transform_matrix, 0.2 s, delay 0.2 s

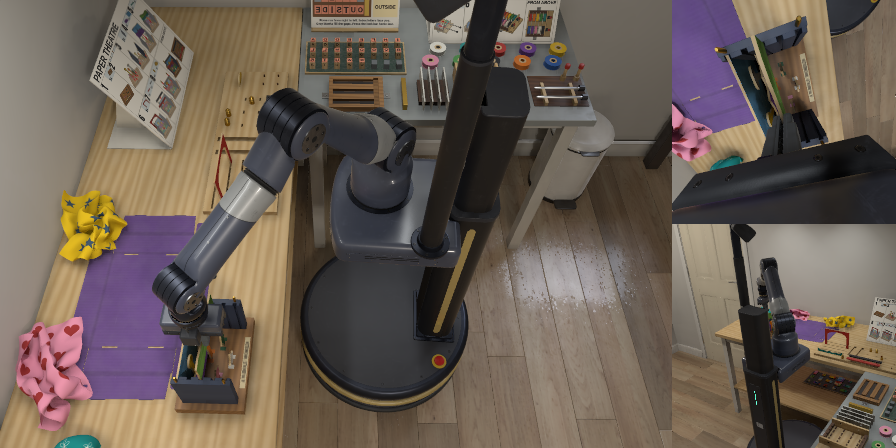R 407 437 191, 2 0 -100, -100 -5 -2, 3. Base. Camera 104 876 1293, 4 -56 -83, -100 -7 0
matrix: 0.049 -0.999 0.017 0.407 -0.999 -0.049 -0.002 0.437 0.003 -0.017 -1.000 0.191; gripper: 0.003
base: 0.000 0.000 0.000

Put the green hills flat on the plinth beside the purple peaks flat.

matrix: 0.049 -0.999 0.017 0.406 -0.999 -0.049 -0.003 0.437 0.003 -0.017 -1.000 0.185; gripper: 0.000
